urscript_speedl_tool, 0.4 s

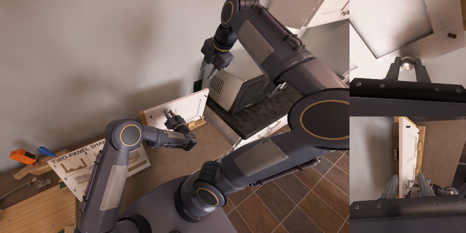R 139 258 483, -13 93 34, 56 35 -75, 42. L -41 505 478, -47 -1 88, -76 -50 -41, 30. Base. Head -29 49. Camera 1597, 0 75 66, 100 0 0

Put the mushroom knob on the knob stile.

speedl(in_tool([0.000, 0.001, -0.001, 0.00, 0.00, 0.00]), a=5) # right
rq_move(158) # right
speedl(in_tool([0.001, 0.000, 0.013, 0.00, 0.00, 0.00]), a=5) # left
rq_move(255) # left
set_base([0.000, 0.000, 0.000])
set_head([0.00, 0.00])
